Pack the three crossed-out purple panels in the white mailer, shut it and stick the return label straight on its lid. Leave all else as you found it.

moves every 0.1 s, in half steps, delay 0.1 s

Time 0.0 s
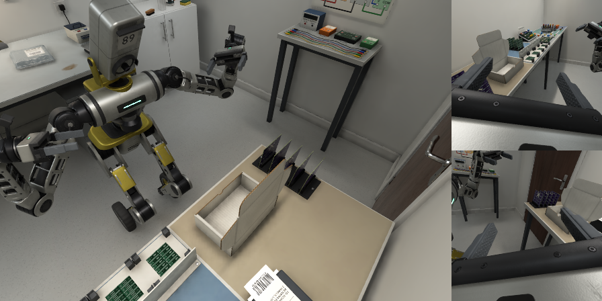C546 R401624381593507536535461415110e340691371 L502610458476507403408529525110e504674532

hold
R500496500 L500496500
R500486500e500486500 L500486500e500486500
R500474500e501474502 L500474500e499474498
R500462500e501462502 L500462500e500462500
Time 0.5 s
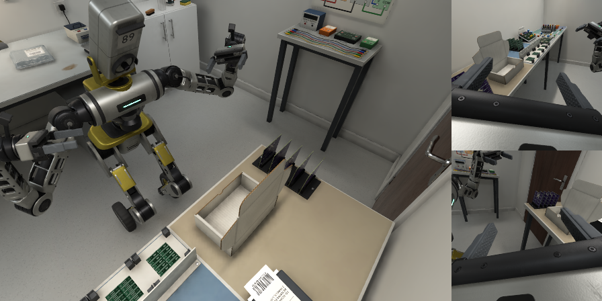C546 R401621381593507536535461415110e340689371 L502608458476507403408529525110e504673533

R500454500e498454497 L500454500e501452502
R500446500e497446492 L500446500e504446505
R500452500e499452496 L500452500e501452502
R500458500e500458500 L500458500e500458500
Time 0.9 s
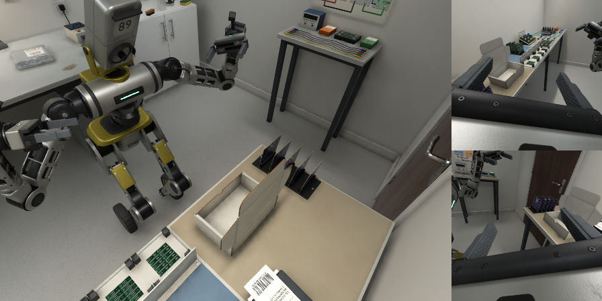C546 R401611381593507536535460415110e340680370 L502597458476507403408529525110e504663533

R500460500e501460502 L500460500e499462498
R500456500e500456500 L500456500e500456500
R500458500e500458500 L500456500e500458500
R500460500e500460500 L500460500e500460500
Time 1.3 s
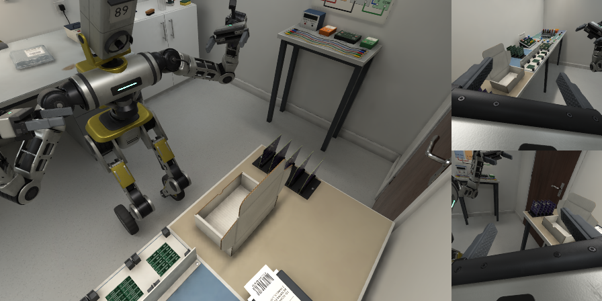C546 R401602381593507536535461415110e340670370 L502588458476507403408529525110e504653533

R500462500e501462502 L500462500e499464498
R500458500e500458500 L500460500e500460500
R500458500e500458500 L500458500e500458500
R500460500e500460500 L500458500e500458500
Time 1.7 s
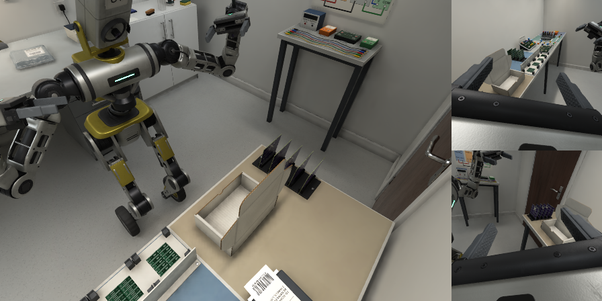C546 R401593381593507536535461415110e340661370 L502579458476507403408529525110e504644533

R500466500e502466506 L500464500e499466498
R500476500e506476511 L500476500e494478495
hold
hold
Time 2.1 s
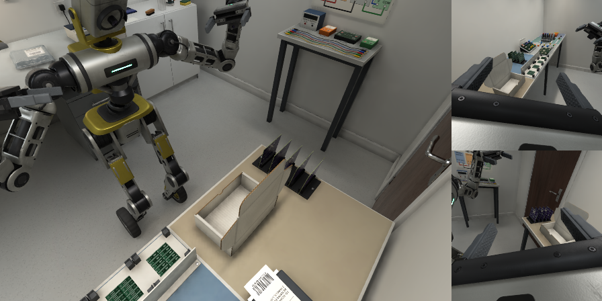C546 R401586381593507536535461415110e340654371 L502573458476507403408529525110e504637533

hold
hold
hold
hold
B507500500
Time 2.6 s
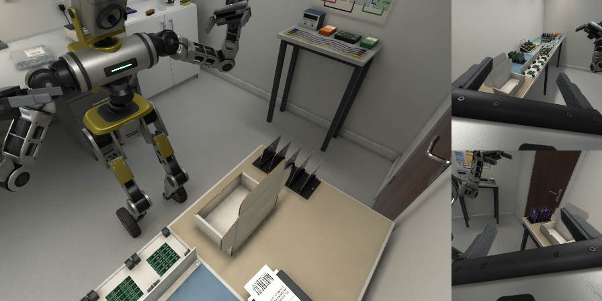C546 R401587381593507536535461415110e341654372 L502573458476507403408529525110e504637532

B520500500
B536500499
B548500499
B556500499
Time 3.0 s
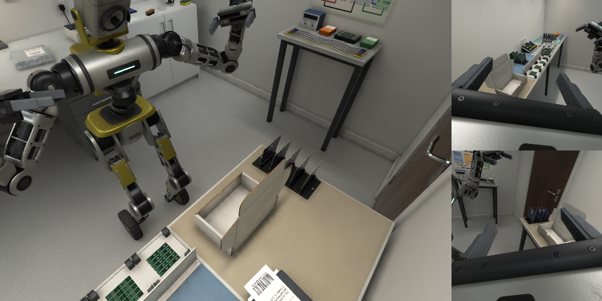C546 R407586376593507535535460415110e346654366 L507573452476507403408529525110e509637527

L502500499 B558500500
B556500500
B548500499
B537500499
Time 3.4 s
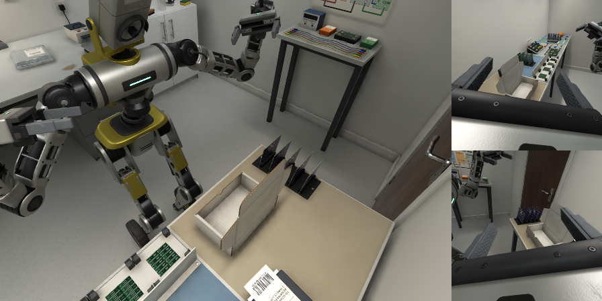C546 R424587358593507535535461415110e363654349 L525573434475507403408529526110e527637509

B522500500
hold
hold
R514514492498498507493 L500522497506502498494 B500500500
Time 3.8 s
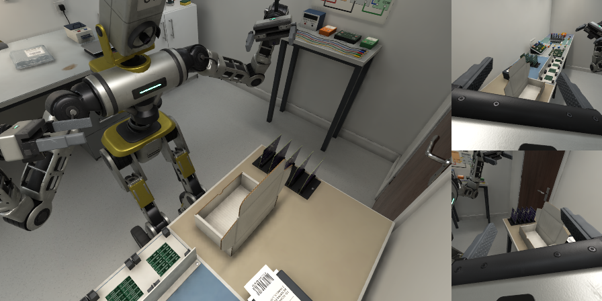C546 R432587350593507535535461415110e371654341 L533573426475507403408529526110e535637501

R537530477495496516480 L509550488516504498481
R561548461494496525500 L515576481525506496500
R570556457493496530486 L512592483531508494488
R576562452491494534500 L514602482535508493500
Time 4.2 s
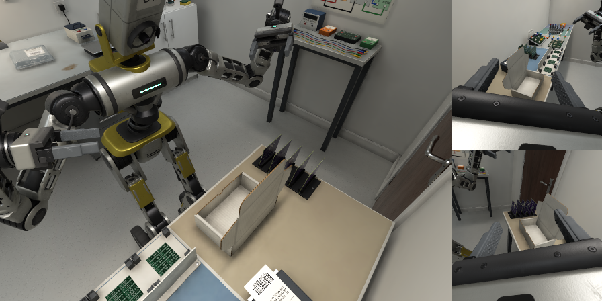C546 R439592346591518537541462417090e369651339 L534582424473518405409528531091e533638502

R580564447491494534486 L519606478537508492488
R580566447491494534500e523446457 L517602479535510493500
R578566448489494536491e547454456 L515598481535510493489
R578566448489494536500e567462459 L517588482535508493500
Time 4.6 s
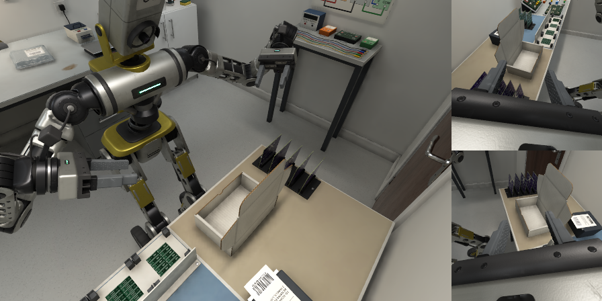C546 R456606335581542540555469422062e371640331 L537605420468542415413522544067e532639504

R577564446489494536493e583470464 L517576482535508493493
R577562446488494534500 L517564482535508493500
R578562448488494534493 L518556484534508492494
R578562448489494536500 L518548484534508492500
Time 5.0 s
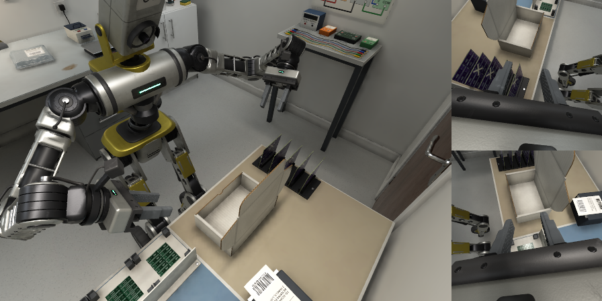C546 R473620324565565540565480427046e388633323 L541622416465565432417513555049e535632504

R576562447489494536494 L518544484535508493493
R574558449490494533500e596448497 L517540482535508493500
R569554452490496530497e594444504 L515538483535510493494e526488438
R554540462491498524500 L516538485535510493500e522482446
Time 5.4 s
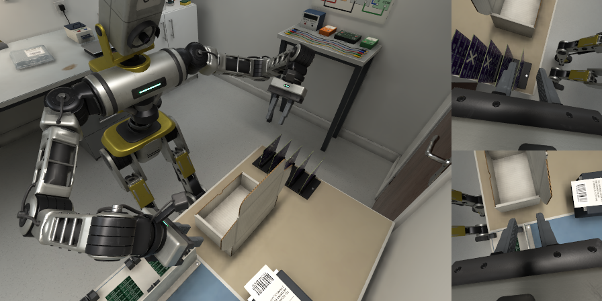C546 R489633313543582538573493432033e409624321 L545632412466581453421502562036e542628493

R536528475493498518500 L516542488531508494500e516484455
R519512485 L508542491519504495500e508486481
R506504495 L503538498508502497500e502488509
L500522500
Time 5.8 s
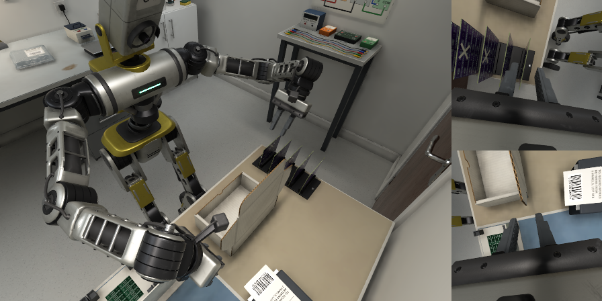C546 R497640307531588535575500434030e423616323 L548641410467591474425491566030e545625484

L500508500
hold
hold
L495514496
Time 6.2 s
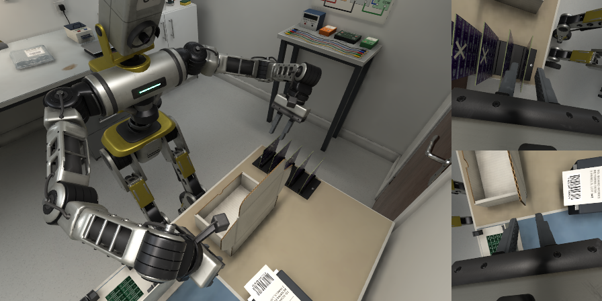C546 R497640307531588535575500433030e422617323 L548644410467591475425492566030e545624486

L488530494
L484540492
L484542492500502500500
L487538492
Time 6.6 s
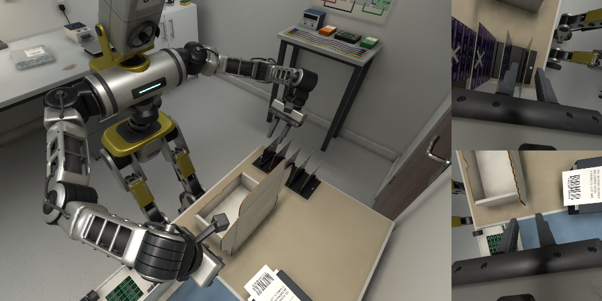C546 R497640307532588535575500433030e422617323 L546649409467591475425492566030e544626486

L490528493
L495514494
hold
L500500500
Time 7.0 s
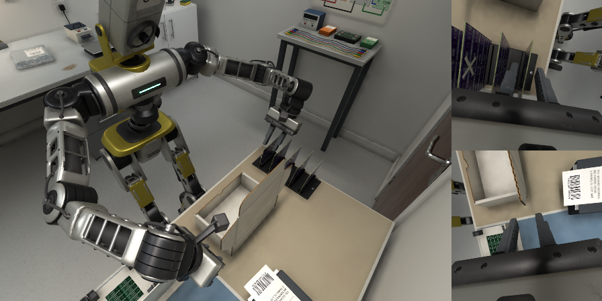C546 R497640307532588535574500433030e422617323 L544655407467591475426492567030e544628487

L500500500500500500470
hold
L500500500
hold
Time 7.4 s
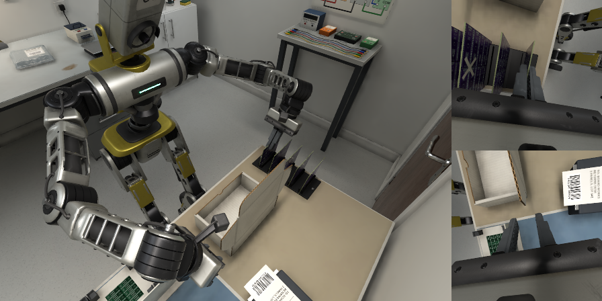C546 R497640307532588535574500433030e422617323 L544655407467591475426492567001e544628487

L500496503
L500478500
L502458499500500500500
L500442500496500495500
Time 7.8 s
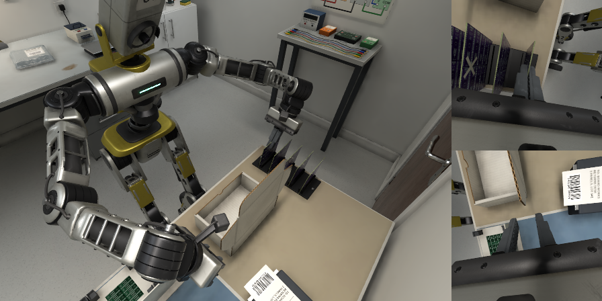C546 R497640307532588535574500433030e422617323 L544653407467591475426492567001e544628486

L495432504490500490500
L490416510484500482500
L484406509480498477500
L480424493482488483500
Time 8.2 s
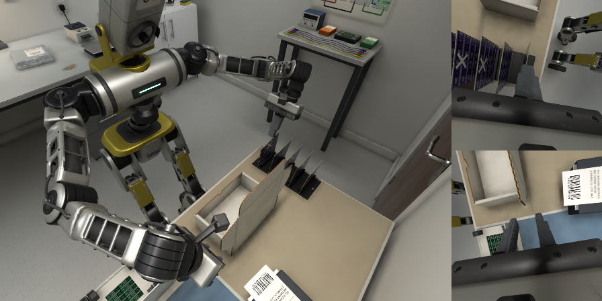C546 R497640307532588535575500433030e422617323 L543639408474591468426502567000e545623487

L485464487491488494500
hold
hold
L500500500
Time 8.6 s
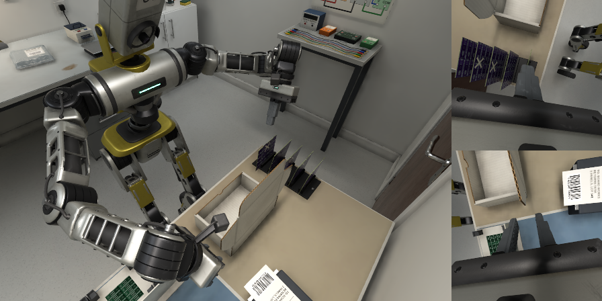C546 R497640307532588535575500433030e422617323 L540629407483590460422513562000e546620488

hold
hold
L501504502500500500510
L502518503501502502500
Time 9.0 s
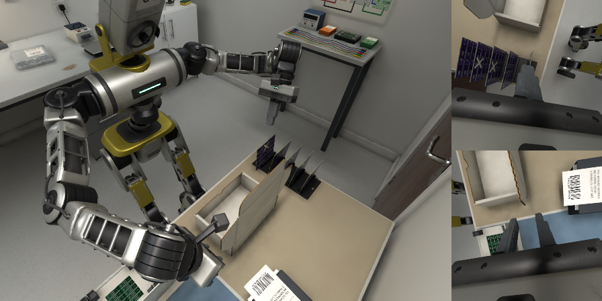C546 R497640307532588535575500433030e422617323 L540629407483590460422513562000e546620488

L505534506503502500515
L506550511504504502500
L507558512504504502507
L506552511502504503500
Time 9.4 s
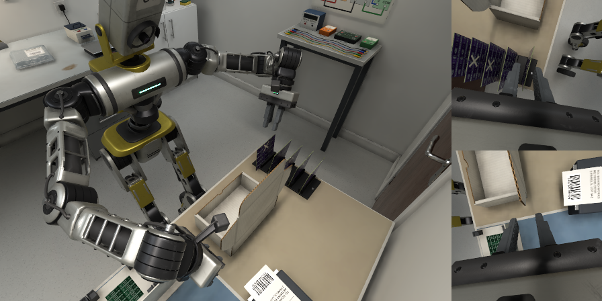C546 R497640307532588535575500433030e422617323 L541635408482591462423511563023e544621491

L503536508
L502518503503502500500
hold
L500500500500500500500
